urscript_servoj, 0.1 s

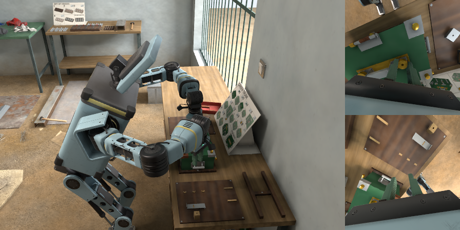R joints 132 48 -100 107 -80 88 99, 487 -235 172, -1 0 -100, -66 -76 0, 32. L joints 125 25 -98 99 -84 84 -136, 494 79 130, 1 0 -100, 50 87 0, 23. Torso joints 401. Base. Camera 352 -1317 1089, 1 85 -52, 100 -2 0
servoj([2.3071, 0.8427, -1.7479, 1.8745, -1.3896, 1.5414, 1.7282]) # right
rq_move(180) # right
servoj([2.1782, 0.4301, -1.7049, 1.7245, -1.4672, 1.4729, -2.3794]) # left
rq_move(201) # left
set_torso([0.401])
set_base([0.000, 0.000, 0.0000])

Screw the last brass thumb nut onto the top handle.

servoj([2.3080, 0.8429, -1.7473, 1.8747, -1.3892, 1.5421, 1.7283]) # right
servoj([2.1622, 0.4290, -1.6894, 1.7272, -1.4827, 1.4896, -2.7341]) # left
rq_move(177) # left
set_base([0.000, 0.000, -0.0001])
